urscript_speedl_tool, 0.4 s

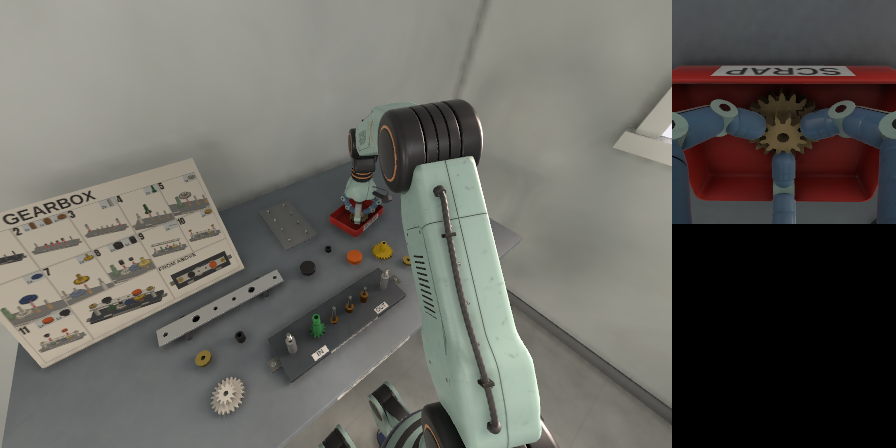R 73 554 613, 1 100 1, -94 1 -34, 28, tips 0 -23 131, 19 11 131, -19 11 132. Base. Camera 569, 0 69 72, 100 0 0

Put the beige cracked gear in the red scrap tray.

speedl(in_tool([0.000, 0.000, 0.000, 0.00, 0.00, 0.00]), a=5)
rq_move(189)
set_thumb([0.000, -0.016, 0.002])
set_index([0.021, 0.010, 0.005])
set_middle([-0.023, 0.010, 0.006])
set_base([0.000, 0.000, 0.000])
